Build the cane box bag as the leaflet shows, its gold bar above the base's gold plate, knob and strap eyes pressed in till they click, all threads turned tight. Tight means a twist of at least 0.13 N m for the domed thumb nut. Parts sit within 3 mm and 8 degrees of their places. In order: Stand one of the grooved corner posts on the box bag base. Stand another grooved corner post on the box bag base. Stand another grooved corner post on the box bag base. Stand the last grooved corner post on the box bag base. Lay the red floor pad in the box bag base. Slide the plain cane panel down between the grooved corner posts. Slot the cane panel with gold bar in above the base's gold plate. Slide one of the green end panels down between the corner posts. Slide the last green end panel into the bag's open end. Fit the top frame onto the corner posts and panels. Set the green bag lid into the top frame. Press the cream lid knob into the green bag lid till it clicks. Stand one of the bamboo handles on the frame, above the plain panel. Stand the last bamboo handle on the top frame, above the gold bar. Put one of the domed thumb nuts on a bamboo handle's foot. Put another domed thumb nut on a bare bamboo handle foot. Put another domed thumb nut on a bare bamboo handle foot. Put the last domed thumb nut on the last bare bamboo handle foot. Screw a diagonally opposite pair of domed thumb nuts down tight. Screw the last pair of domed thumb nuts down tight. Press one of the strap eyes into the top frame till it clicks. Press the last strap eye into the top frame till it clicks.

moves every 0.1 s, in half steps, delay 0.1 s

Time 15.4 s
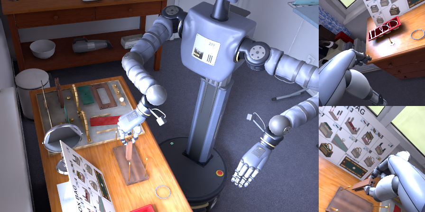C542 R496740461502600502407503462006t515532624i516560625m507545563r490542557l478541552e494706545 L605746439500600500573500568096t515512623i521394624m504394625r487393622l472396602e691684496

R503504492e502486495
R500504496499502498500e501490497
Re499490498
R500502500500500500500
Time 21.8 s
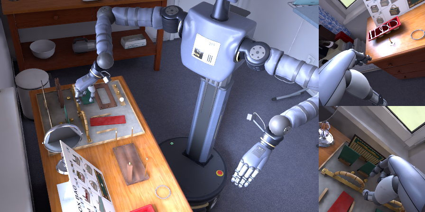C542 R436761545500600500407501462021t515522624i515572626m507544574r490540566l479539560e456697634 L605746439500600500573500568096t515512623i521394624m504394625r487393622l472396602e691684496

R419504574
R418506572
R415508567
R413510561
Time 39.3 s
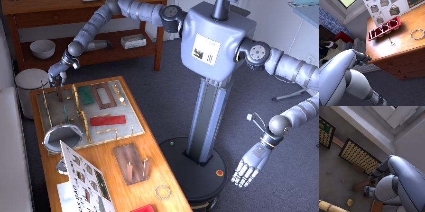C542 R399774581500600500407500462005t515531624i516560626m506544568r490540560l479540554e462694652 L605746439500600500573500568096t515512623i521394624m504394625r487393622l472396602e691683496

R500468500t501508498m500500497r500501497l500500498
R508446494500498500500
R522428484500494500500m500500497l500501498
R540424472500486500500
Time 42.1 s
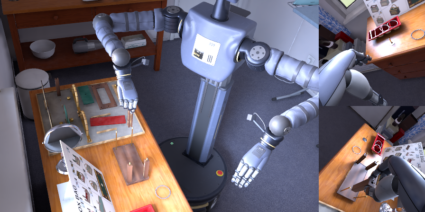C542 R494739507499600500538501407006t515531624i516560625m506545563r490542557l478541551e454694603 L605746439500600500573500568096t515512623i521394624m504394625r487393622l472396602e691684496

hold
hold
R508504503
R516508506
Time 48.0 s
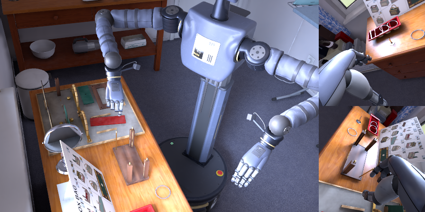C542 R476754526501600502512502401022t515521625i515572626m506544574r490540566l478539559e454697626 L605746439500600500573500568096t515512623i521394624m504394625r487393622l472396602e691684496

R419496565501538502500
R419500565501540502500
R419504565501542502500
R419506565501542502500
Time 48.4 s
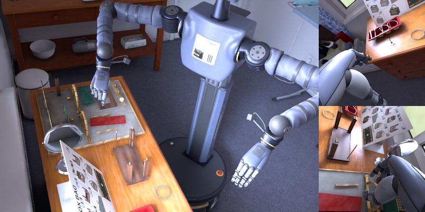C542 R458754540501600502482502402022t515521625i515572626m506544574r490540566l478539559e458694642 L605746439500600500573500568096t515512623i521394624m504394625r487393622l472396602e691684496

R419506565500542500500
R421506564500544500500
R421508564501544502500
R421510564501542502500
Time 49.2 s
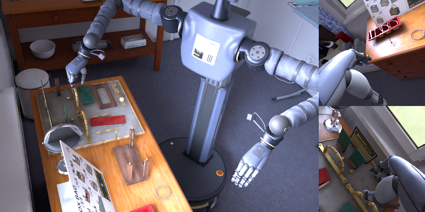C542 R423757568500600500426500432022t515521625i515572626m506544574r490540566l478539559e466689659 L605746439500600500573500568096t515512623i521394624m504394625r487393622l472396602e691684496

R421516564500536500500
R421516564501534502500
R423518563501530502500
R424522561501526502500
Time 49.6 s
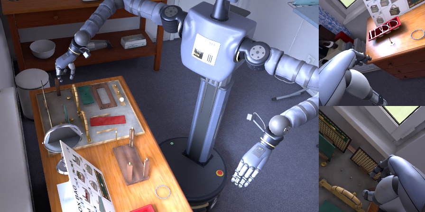C542 R406761583501600500412501453022t515521625i515572626m506544574r490540566l478539559e467688660 L605746439500600500573500568096t515512623i521394624m504394625r487393622l472396602e691683496

R434524554501520502500
R450526541500512500500
R468520527
R485508511
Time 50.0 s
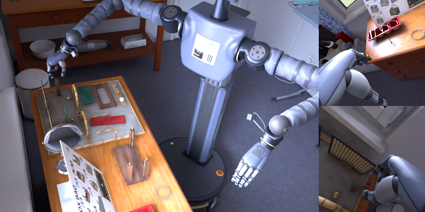C542 R395766592501600500407501462022t515521625i515572626m506544574r490540566l478539559e466690659 L605746439500600500573500568096t515512623i521394624m504394625r487393622l472396602e691683496

hold
R502500499501500502500
hold
hold
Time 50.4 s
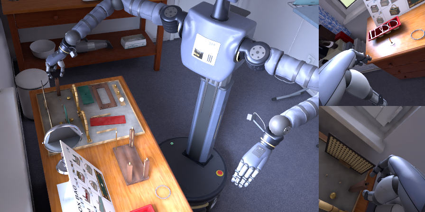C542 R394766592500600500407500462022t515521625i515572626m506544574r490540566l478539559e466690659 L605746439500600500573500568096t515512623i521394624m504394625r487393622l472396602e691683496

R500516500
R502534499
R502538499
R500530500
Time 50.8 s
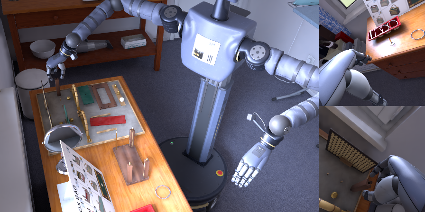C542 R395772592500600500407500462022t515521625i515572626m506544574r490540566l478539559e465691657 L605746439500600500573500568096t515512623i521394624m504394625r487393622l472396602e691684496

R498518501
R500506500
hold
hold
Rt500505500i500495500
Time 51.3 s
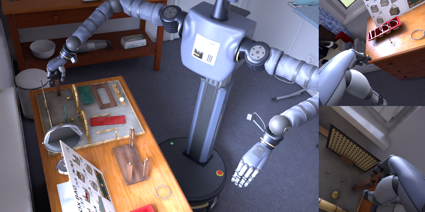C542 R394774592500600500407500462022t515521625i515572626m506544574r490540566l478539559e465692657 L605746439500600500573500568096t515512623i521394624m504394625r487393622l472396602e691684496

Rt500506500i500494500
Rt500506500i500494500
Rt500505500i500494500
Rt499505500i500494500
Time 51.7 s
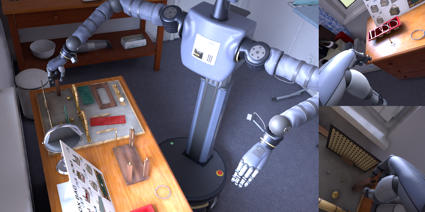C542 R394774592500600500407500462012t515528625i515565626m506544574r490540566l478539559e465692657 L605746439500600500573500568096t515512623i521394624m504394625r487393622l472396602e691684496

Rt499505500i500493500
Rt500505500i501493500
Rt500502499i500497499
Rt501506498i501493498m500500499r500500499
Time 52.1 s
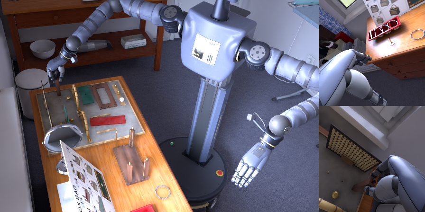C542 R394774592500600500407500462006t515531625i515561626m506544574r490540566l478539559e465692657 L605746439500600500573500568096t515512623i521394624m504394625r487393622l472396602e691684496

Rt501509497i501491497m500500497r500500497l501500497
hold
Rt501510497i502491497m500500497r500500497
Rm500500497r500500497l501501498
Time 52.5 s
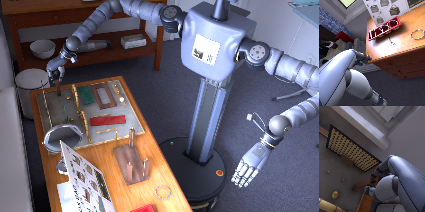C542 R394774592500600500407500462005t515532624i516560626m506544571r490540563l479539556e465692657 L605746439500600500573500568096t515512623i521394624m504394625r487393622l472396602e691684496

Rt501509498m500500497l500501498
Ri501491497m500500497r500500497l500500498
R500496500m500500497l500500498
R500478500
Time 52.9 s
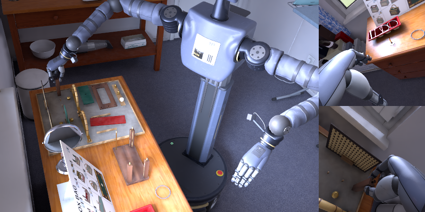C542 R394774592500600500407500462006t515532625i516560626m506544567r490540559l479540554e465692657 L605746439500600500573500568096t515512623i521394624m504394625r487393622l472396602e691684496

R503456497500498500500m500500497r500501498l500501498
R520438481500490500500
R538432462500480500500
R552438443500462500500m500500498r500502499l500501499
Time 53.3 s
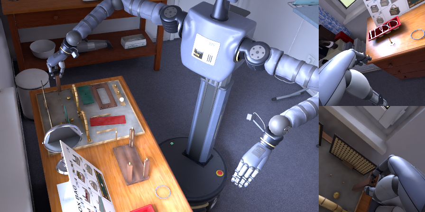C542 R398762588500600500411500455006t515532625i516560626m507545565r490541557l478541552e467689660 L605746439500600500573500568096t515512623i521394624m504394625r487393622l472396602e691684496

R561452435500448500500
R562462432499440498500
R561468435499436498500
R558474438499436498500
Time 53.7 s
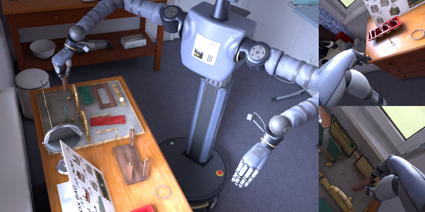C542 R412753574500600500438500422006t515532625i516560626m507545563r490542557l478542551e467688660 L605746439500600500573500568096t515512623i521394624m504394625r487393622l472396602e691684496

R555476441500436500500
R554476442500436500500
R552478443499436498500
R549482446499438498500
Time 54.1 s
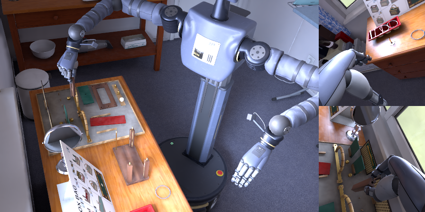C542 R424748561500600500481500402006t515532625i516560626m507545563r490542557l478542551e463691654 L605746439500600500573500568096t515512623i521394624m504394625r487393622l472396602e691684496

R547484447500438500500
R549482446500436500500e478512449
R550482448500436500500e477510440
R548484449500438500500e478514433
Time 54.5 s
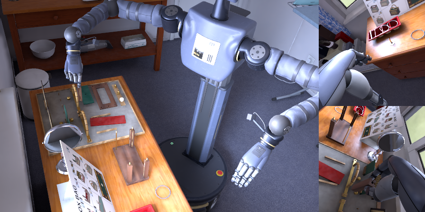C542 R434744549499600500528500404006t515532625i516560626m507545563r490542557l478542551e458694643 L605746439500600500573500568096t515512623i521394624m504394625r487393622l472396602e691683496

R548486449500438500500e479516426
R550486448500436500500e481510421
R550484448502436499500
R549484446502438499500
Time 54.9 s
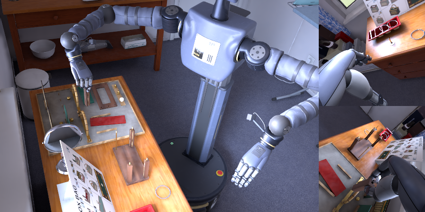C542 R445741538499600500570500428006t515532625i516560626m507545563r490542557l478542551e454696626 L605746439500600500573500568096t515512623i521394624m504394625r487393622l472396602e691684496

R551486446500438500500
R553486445500438500500
R554486442500438500500
R557486439500438500500
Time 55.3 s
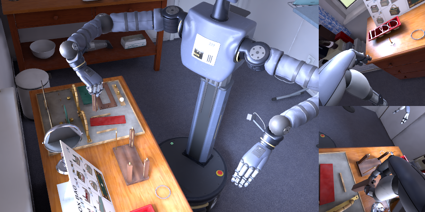C542 R456738526500600499595500468006t515532625i516560626m507545563r490542557l478542551e454697604 L605746439500600500573500568096t515512623i521394624m504394625r487393622l472396602e691684496

R560488437500438500500e522486388
R562490432501438502500
R566492430501438502500
R569498427500444500500
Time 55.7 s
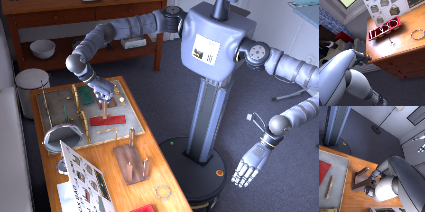C542 R470736511500600500599500515006t515532625i516560626m507545563r490542557l478542551e461695579 L605746439500600500573500568096t515512623i521394624m504394625r487393622l472396602e691684496

R566502430500452500500
R550514448501472502500
R530522470501490502500t502510498i501492498r499501500
R512516488
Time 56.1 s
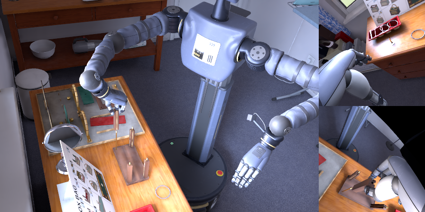C542 R481738499499600500593500538006t515532625i516560626m507545563r490543557l478542551e472695562 L605746439500600500573500568096t515512623i521394624m504394625r487393622l472396602e691684496

R502506499
hold
R500500500
R500500500
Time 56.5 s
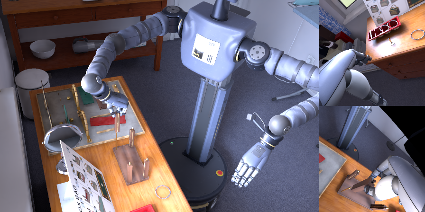C542 R481739499499600500593501538005t516533625i516561626m507545563r490543557l478542551e472695562 L605746439500600500573500568096t515512623i521394624m504394625r487393622l472396602e691684496

R496504506499500498500
R493508514
R493508514501500497500
R495504509
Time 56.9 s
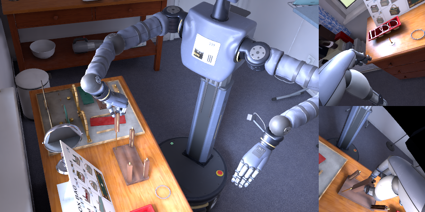C542 R480740501501600500593499538005t516533625i516561626m507545563r490543557l478542551e471696564 L605746439500600500573500568096t515512623i521394624m504394625r487393622l472396602e691684496

R497502503
R501502502e496492502
R501504502e497494503
R498504501
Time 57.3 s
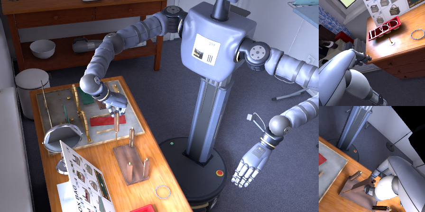C542 R480741501501600500593499538005t516533625i516561626m507545563r490543557l478542551e470696564 L605746439500600500573500568096t515512623i521394624m504394625r487393622l472396602e691684496

R498506501
R500506500
R500508500
R501508502
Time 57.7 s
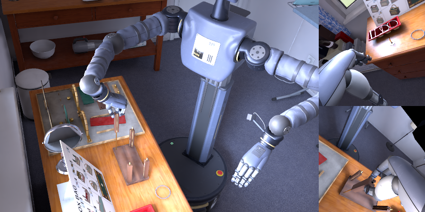C542 R480743501501600500593499538005t516533625i516561626m507545563r490543557l478542551e470697564 L605746439500600500573500568096t515512623i521394624m504394625r487393622l472396602e691684496

hold
hold
R500500500
Rt500508497i501490497
R500504500
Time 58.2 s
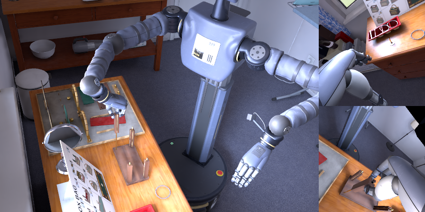C542 R480743502501600500593499538005t516533625i516561626m507545563r490543557l478542551e470697565 L605746439500600500573500568096t515512623i521394624m504394625r487393622l472396602e691684496

R500522500499500498500
R500544500
R500560500498500496500
R500568500
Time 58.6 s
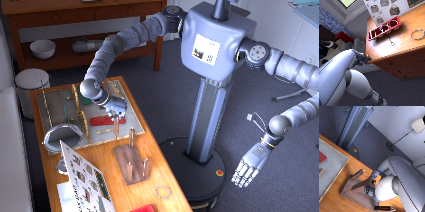C542 R480750501502600500593498538005t515532624i515560626m507545563r490543557l478542551e471701564 L605746439500600500573500568096t515512623i521394624m504394625r487393622l472396602e691684496

R500572500498500496500
R500572500498500496500
R500564500497500497500
R500554500
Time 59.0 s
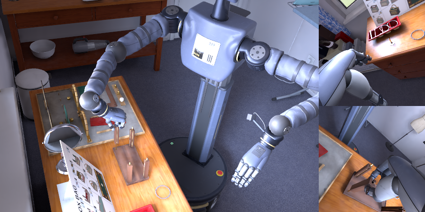C542 R480766502505600499593496538005t516532624i515560626m507545563r490543557l478542551e474709563 L605746439500600500573500568096t515512623i521394624m504394625r487393622l472396602e691684496

R500534500499500498500
R500516500
R500506500
R500506500
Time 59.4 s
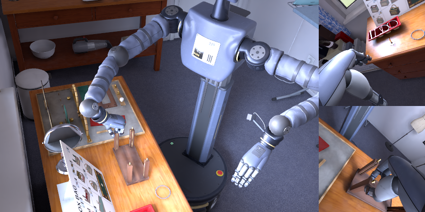C542 R480772502506600498593495538005t516532624i515560626m507545563r490543557l478542551e476711562 L605746439500600500573500568096t515512623i521394624m504394625r487393622l472396602e691684496

R500508500
R502508499501500502500
R502504499504500509500e498490496
R502500499506500513500
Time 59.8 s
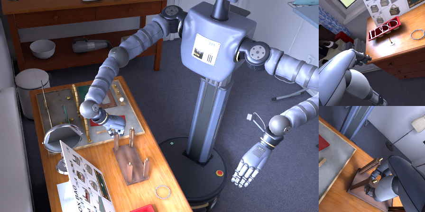C542 R480774502505600499593496538005t516532624i515560626m507545563r490543557l478542551e476711562 L605746439500600500573500568096t515512623i521394624m504394625r487393622l472396602e691684496

R502500499502500510500
hold
R498500501500500500500
hold
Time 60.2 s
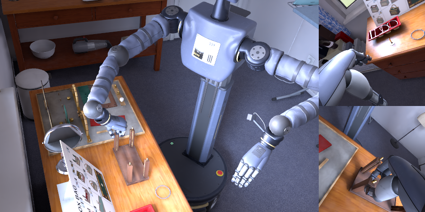C542 R480774501499600501593501538005t516532624i515560626m507545563r490543557l478542551e476710562 L605746439500600500573500568096t515512623i521394624m504394625r487393622l472396602e691684496

hold
Rt499507499i501493498
R500500500t500502499i501498499
Rt500499500i500501500
